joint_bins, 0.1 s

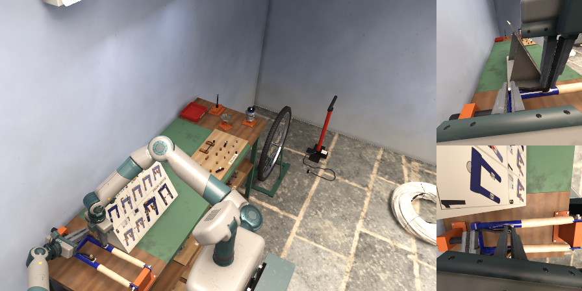R joints 114 8 -129 89 -61 59 165, 631 -25 128, 0 0 -100, -98 20 0, 9. L joints 75 27 -85 67 -39 50 -78, 734 -22 130, 0 -91 -42, -100 0 0, 9. Torso joints 738. Base. Camera -189 647 1568, 31 -68 -66, -88 -46 6

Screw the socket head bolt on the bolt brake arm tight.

128 128 128 128 128 128 128 1 128 128 128 128 128 128 128 0 128 128 128 128
